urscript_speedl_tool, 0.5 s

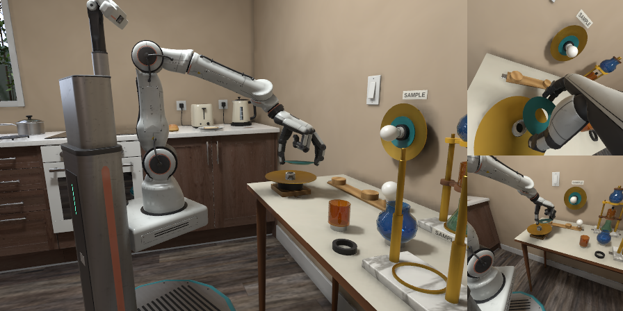R 245 230 1066, 3 100 -1, 96 -3 -28, 106, tips 21 2 177, 34 129 178, 9 129 178, -14 60 81, -31 58 74. Base. Camera 366, -1 19 98, 100 3 0

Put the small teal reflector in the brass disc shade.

speedl(in_tool([0.039, -0.064, 0.057, 0.00, 0.00, 0.00]), a=5)
rq_move(85)
set_thumb([0.000, 0.000, 0.000])
set_index([0.000, 0.000, 0.000])
set_middle([0.000, 0.000, 0.000])
set_ring([0.000, 0.000, 0.000])
set_little([0.000, 0.000, 0.000])
set_base([0.000, 0.000, 0.000])
